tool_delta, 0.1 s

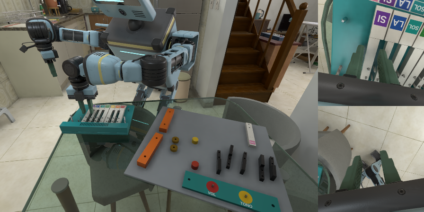R -547 343 816, 0 100 1, -61 0 79, 32. L -317 439 615, 1 100 -1, 100 -1 0, 25. Base. Camera 479, 1 55 83, 100 -2 0

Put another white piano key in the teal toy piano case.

R500500500 L500500500500500500507 B500500500
